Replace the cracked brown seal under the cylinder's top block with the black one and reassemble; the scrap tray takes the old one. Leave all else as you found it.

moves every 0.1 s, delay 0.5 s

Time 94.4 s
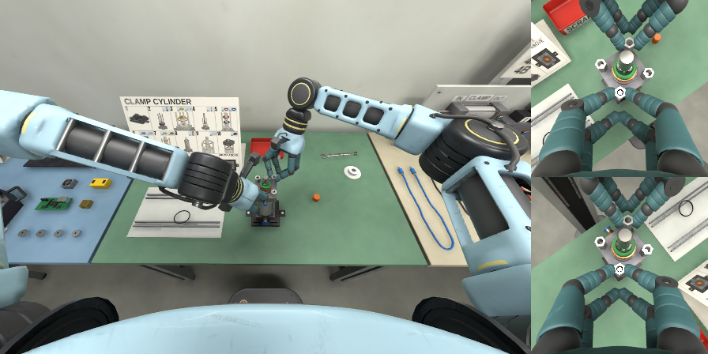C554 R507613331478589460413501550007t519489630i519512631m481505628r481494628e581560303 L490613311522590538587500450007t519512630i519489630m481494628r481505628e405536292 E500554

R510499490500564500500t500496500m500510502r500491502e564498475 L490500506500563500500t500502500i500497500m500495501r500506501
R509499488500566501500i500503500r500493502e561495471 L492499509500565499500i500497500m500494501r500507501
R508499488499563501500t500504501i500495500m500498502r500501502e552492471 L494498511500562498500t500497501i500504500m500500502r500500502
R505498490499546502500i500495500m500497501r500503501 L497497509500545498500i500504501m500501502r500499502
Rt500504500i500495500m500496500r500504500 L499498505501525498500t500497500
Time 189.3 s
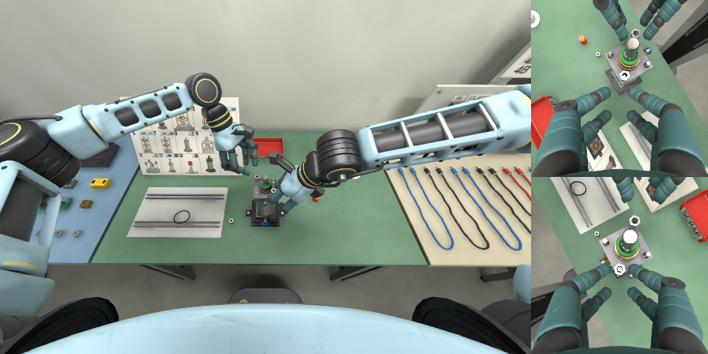C554 R508612313466592520553501585022t519481631i519519631m481519631r481481631e595530289 L483607337533591477443500418022t518519631i519481631m481481631r481519631e408557298 E500554

Rt500505500i500495500m500496500r500505500
Ri500496500m500496500r500505500
Rt500502499i500497499m500497499r500503499
R500500499t500508496i500488494m500489495r500511495
Rt500514493i500479490m500481491r500518491
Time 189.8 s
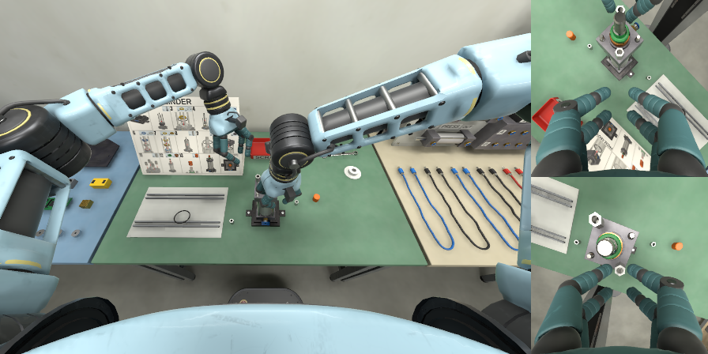C554 R506610311497599511596500530016t519484631i519517631m481517631r481483631e577524296 L479604342524594475429500429022t518519631i519481631m481481631r481519631e413554300 E500554

R501500499501498500500t500515493i500477488m500481490r500519490
R503499500501482500500i500477488
R507499502500462500500t500516493i500476488m500484492r500516492
R509499504500447501500e520512499
R509499506500440501500t500515493
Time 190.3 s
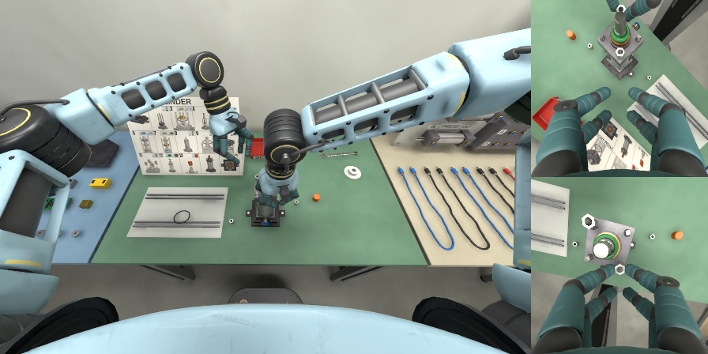C554 R505610310499600508597499523009t519488631i519513631m481511630r481490630e575524296 L479604342524594475429500429022t518519631i519481631m481481631r481519631e412554299 E500554

R508499507500438500500
R506499508500439500500i500477489m500486492r500514492
R504498507500453500500t500514493i500478489
R502495504500471500500t500513494m500487493r500513493
R501492501i500479490m500488493
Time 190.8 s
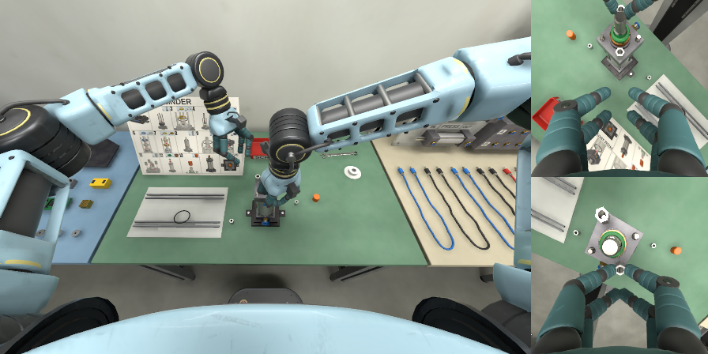C554 R507610311496600507585499553007t519489630i519513630m481505628r481495628e579527296 L479604342524594475429500429022t518519631i519481631m481481631r481519631e412554299 E500554

R500489499
R500490498
hold
hold
hold
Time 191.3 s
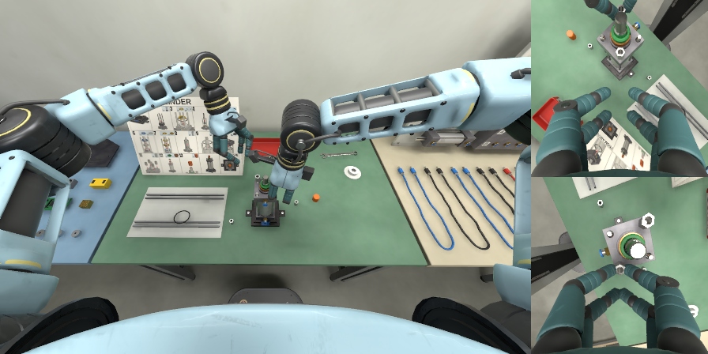C554 R509610314492600502526500597007t519489630i519513631m481506628r481495628e585532296 L479604342524594475429500429022t518519631i519481631m481481631r481519631e412554299 E500554

hold
R519499492500516500500e516494489
R539499485500532500500 L502499498501502501500
R553505479501544500500 L510501492504511504500
R553515478500549500500 L520502485508521506500
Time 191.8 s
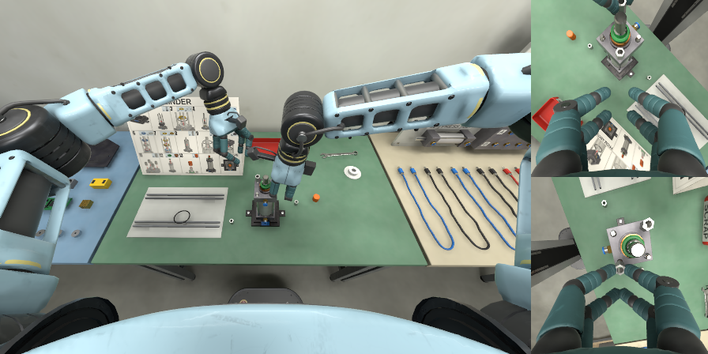C554 R509607314492600502522500598007t519489630i519513631m481506628r481495628e585531296 L479604342524594475429500429022t518519631i519481631m481481631r481519631e412554299 E500554

R540533483500550500500 L526504480511529508500
R525548489500550500500 L527504480512532508500
R511559494500544500500e491517515 L527505480513533507500
R503562497500536499500e486527522 L525506480513532505500
R500563498500523499500e488539522 L517509484509523503500
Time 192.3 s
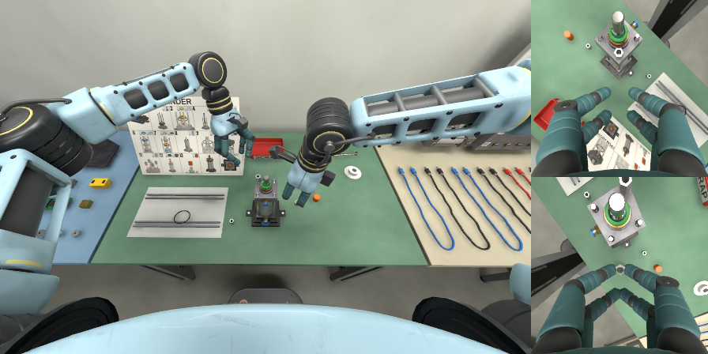C554 R521607310493600505554499584007t519489630i519513631m481506628r481495628e594529290 L480604341521595476425500434022t518519631i519481631m481481631r481519631e413554300 E500554

R499564498500512500500e493551518 L509511490505513501500
R500565497e495553513 L503511495
R500562498e496554508 L501509498e500504500
R500547498e497541504 L500506499e500500500
R500529498e498526501 Lt500494500i500504501m500504501r500496501e501499500
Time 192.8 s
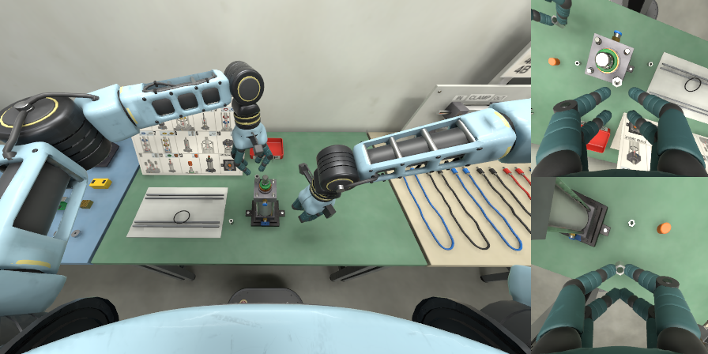C554 R529629307497600508593500536007t519489630i519513631m481506628r481495628e598536290 L491607333503599488404499473022t518519631i519481631m481481631r481519631e421552303 E500554

R499515498
R499509499t500510496i500483492m500490495r500510495 Lt500494500i500504500m500504500r500495500
R499506499501500500500t500503499i500494498m500497499r500503499 Lt500498500i500506500m500506500r500495500
Rt500499500i500501500m500501500r500499500 Lt500496498i500506498m500506498r500494498
Rt500497500i500503500m500503500r500497500 Lt500490495i500514494m500514494r500486494
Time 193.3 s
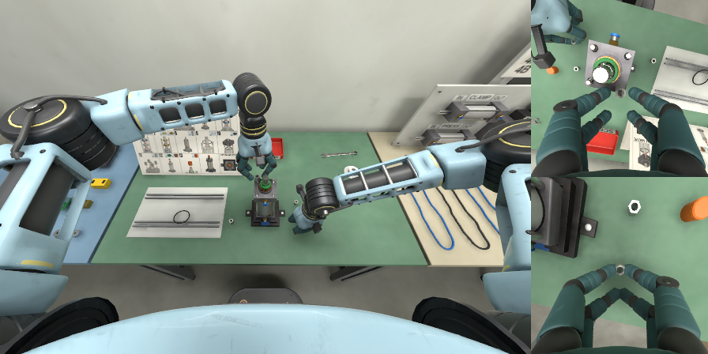C555 R530652307498600507595500530007t519489630i519513631m481506628r481495628e595556295 L492611332501600491402499480022t518519631i519481631m481481631r481519631e422553303 E500554

Rt500495500i500505500m500505500r500495500 Lt500485493i500521489m500520489r500480489
Rt500493500i500507500m500508501r500491501 Lt500484492i500522488m500519489r500481489
Ri500504500m500509502r500491502 Lt500483493i500523488
Rm500507502r500492502
R500497499m500505501 Lt500484493
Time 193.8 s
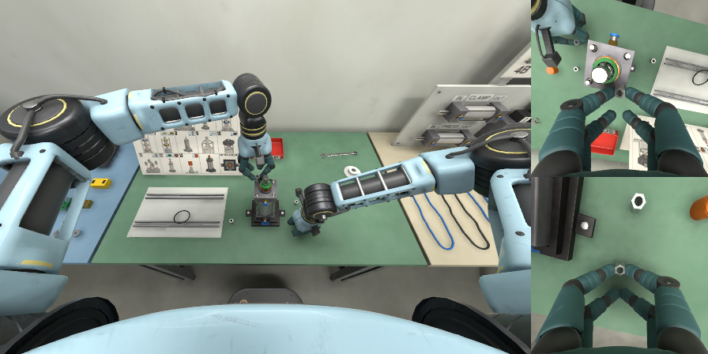C554 R530656307498600509595499530010t519488631i519514631m481507629r481493629e595559296 L492611332501600491402499480010t518513631i519487631m481489630r481511630e423553303 E500554

R500488499m500503501r500497501
R500480499
R500481499
Rr500499500
hold
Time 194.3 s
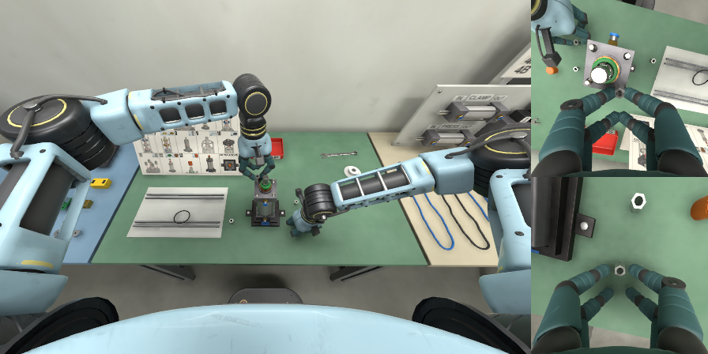C554 R530656307498600509595499530023t519480631i519520631m481517630r481483630e595560296 L492611332501600491402499480007t518512630i519489630m481494627r481505628e423553303 E500554

L500499499500496500500
L497499498500479500500
L494499496500460500500
L492499494501445500500
L491499492501438500500
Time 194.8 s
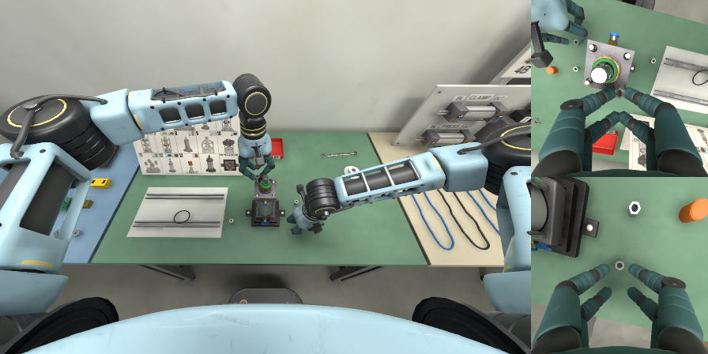C554 R530650307498600509595500530023t519480631i519520631m481519631r481481631e596557295 L492611332501600491402499480007t518512630i519489630m481494627r481505628e423553303 E500554

L493499491500435500500e483497494
L494498490500438500500e485493494
L497497492500454500500
L498494495500472500500
L499491497
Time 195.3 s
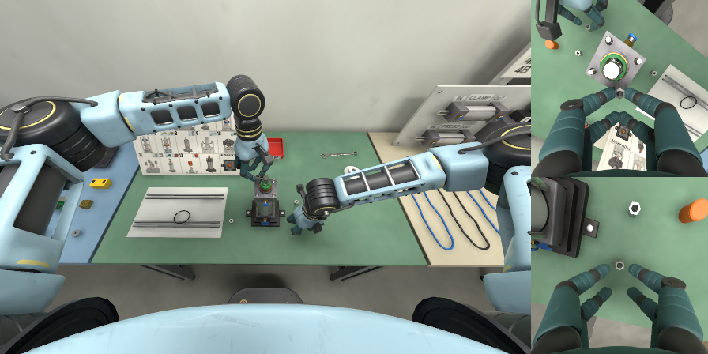C554 R530650307498600509595500530023t519480631i519520631m481519631r481481631e596557295 L490611331505600493420500440007t518512630i519489630m481494627r481505628e419553302 E500554

L499489498
L500491499
L500494499
hold
hold
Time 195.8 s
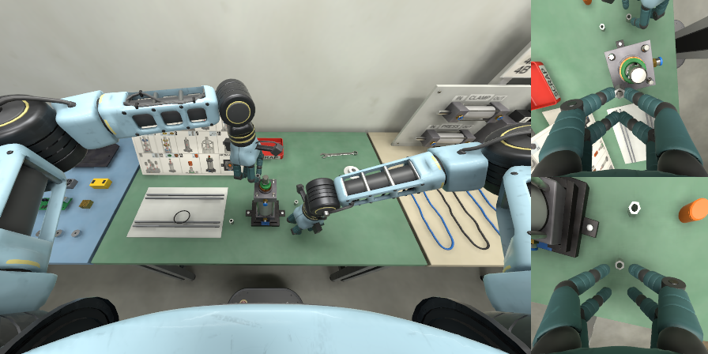C554 R530651307498600509595500530023t519480631i519520631m481519631r481480631e596557295 L488610328508600498476500403007t518512630i519489630m481494627r481505628e414551300 E500554

hold
L480499507500516500500
L462499514500532500500
L449506520499544500500
L448516519499549500500
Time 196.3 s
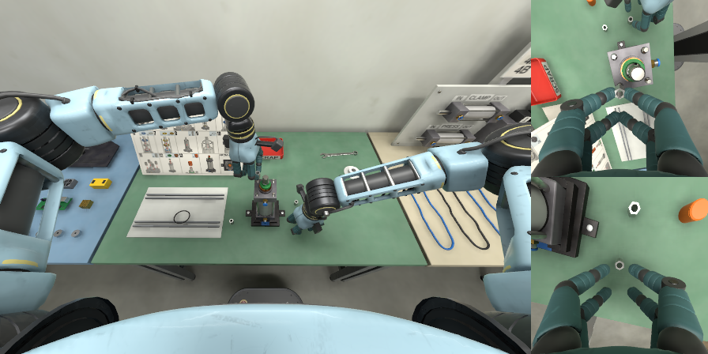C554 R530650307498600509595500530023t519480631i519520631m481519631r481480631e596557295 L488607328508600498478500402007t518512630i519489630m481494627r481505628e413550300 E500554

L461533514500550500500e486516493
L476547508500550500500e496518498
L489557503500544500500
L496561501500537500500
L499563499501524500500
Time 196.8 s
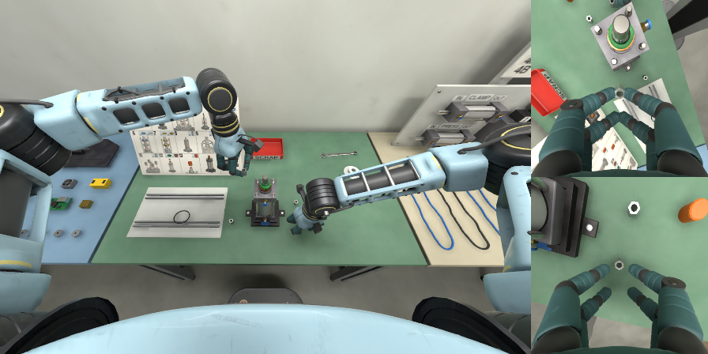C554 R530650307498600509595500530023t519480631i519520631m481519631r481480631e596557295 L477608333507600495446499416007t518512630i519489630m481494627r481505628e408551297 E500554

L500564498
L500564498e513527503
R500496498t500493500i500507500m500507500r500493500 L500561498501501500500
R500476499499503500500t500482500i500519500m500519500r500481500 L500546499
R500453499498506500500t500472500i500528500m500529500r500472500 L500528498
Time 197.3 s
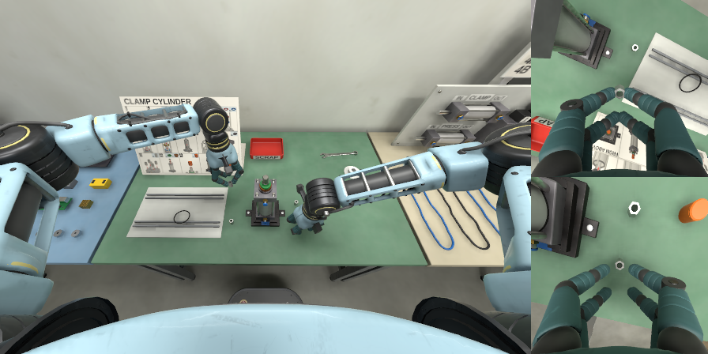C554 R530650307498600509595500530023t519480631i519520631m481519631r481480631e596557295 L468628336503600491407499464007t518512630i519489630m481494627r481505628e406559296 E500554

R499436499498509499500 L500515498
R499429498497509499500 L500509498t500488495i500518492m500512494r500488494
R499427499497509499500e508467488 L500505499t500496498i500506497m500504498r500496498
R499426499497510499500e507466487 Lt500501500i500499500m500499500r500501500
R500426499497510499500e504468487 Lt500503500i500497500m500497500r500503500
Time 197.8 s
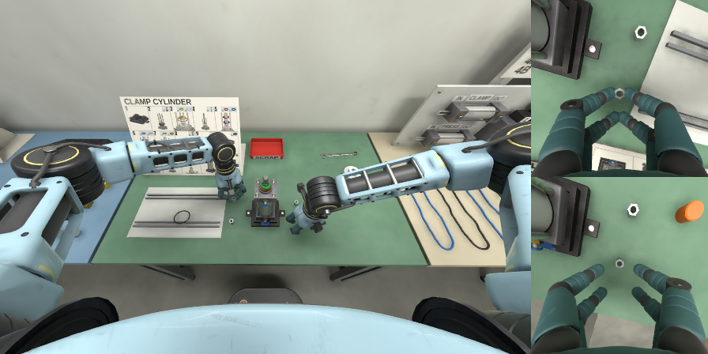C555 R530647307498600508596500528046t519468631i519530631m481530631r481470631e597556294 L468653336502600491404499470007t518512630i519489630m481494627r481505628e410570297 E500554

R497428500496510499500e500470490 Lt500505500i500496500m500495500r500505500
R484437505496510499500 Lt500506500i500494500m500492502r500508502
R469449512496509499500 Li500496500m500492502r500509502
R452467520497508500500 Lm500493502r500508502
R441483526498507500500 Lm500495501
